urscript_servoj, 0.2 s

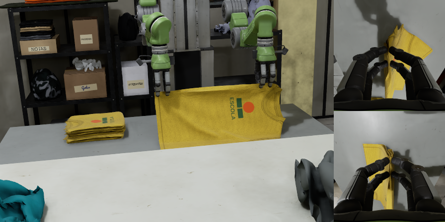R joints 1 -4 61 53 126 140 -55, 534 -204 188, 1 0 -100, -100 0 -1, 1, tips 18 -6 147, 18 11 147, -18 11 147, -18 -7 146. L joints 0 10 30 79 108 161 -72, 534 198 188, 1 0 -100, 100 0 1, 1, tips 18 5 146, 18 -11 146, -18 -9 147, -18 7 146. Torso joints 776. Base. Camera 2211 -393 628, -95 11 -29, 13 99 -5
servoj([0.0151, -0.0756, 1.0669, 0.9207, 2.2052, 2.4381, -0.9564]) # right
rq_move(252) # right
set_thumb([0.018, -0.006, 0.147]) # right
set_index([0.018, 0.011, 0.147]) # right
set_middle([-0.018, 0.011, 0.147]) # right
set_ring([-0.018, -0.007, 0.146]) # right
servoj([-0.0006, 0.1669, 0.5168, 1.3767, 1.8888, 2.8124, -1.2546]) # left
rq_move(254) # left
set_thumb([0.018, 0.005, 0.146]) # left
set_index([0.018, -0.011, 0.146]) # left
set_middle([-0.018, -0.009, 0.147]) # left
set_ring([-0.018, 0.007, 0.146]) # left
set_torso([0.776])
set_base([0.000, 0.000, 0.0000])

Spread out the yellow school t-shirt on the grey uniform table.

servoj([0.0156, -0.1164, 1.0521, 0.9790, 2.2340, 2.4001, -0.9287]) # right
rq_move(255) # right
set_thumb([0.018, 0.028, 0.122]) # right
set_index([0.018, -0.037, 0.109]) # right
set_middle([-0.018, -0.037, 0.109]) # right
set_ring([-0.018, 0.038, 0.109]) # right
servoj([-0.0008, 0.1248, 0.5211, 1.4143, 1.9594, 2.7326, -1.1738]) # left
rq_move(255) # left
set_thumb([0.018, -0.027, 0.123]) # left
set_index([0.018, 0.034, 0.111]) # left
set_middle([-0.018, 0.038, 0.109]) # left
set_ring([-0.018, -0.037, 0.110]) # left
set_torso([0.774])
